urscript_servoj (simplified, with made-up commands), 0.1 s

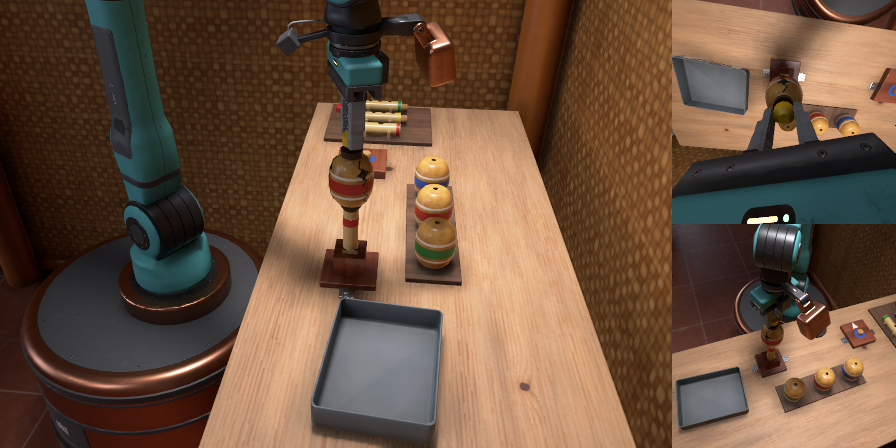R joints 48 -7 102 0 85 -53, 414 -390 248, 0 0 -100, -9 100 0, 27. Camera 280 -1140 616, 12 82 -56, 99 -15 0
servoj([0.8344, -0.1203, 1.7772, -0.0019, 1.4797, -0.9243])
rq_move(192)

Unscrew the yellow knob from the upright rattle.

servoj([0.8356, -0.1197, 1.7754, 0.0003, 1.4813, -1.5409])
rq_move(255)
